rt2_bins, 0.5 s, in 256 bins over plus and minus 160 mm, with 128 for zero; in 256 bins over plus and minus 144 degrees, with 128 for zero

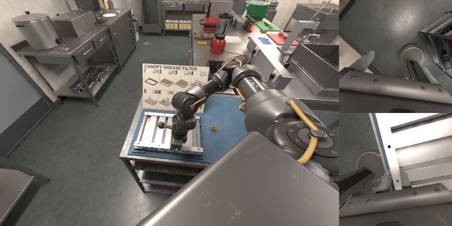R 377 -246 80, 13 16 -98, 75 -66 0, 23. L 418 475 325, 0 0 -100, 0 -100 0, 110. Base. Head -35 48. Camera 115 -45 699, 55 -38 -74, -57 -82 0

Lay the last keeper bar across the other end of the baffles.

0 129 129 127 128 128 128 254 128 128 128 128 128 128 0 128 128 128 128 128
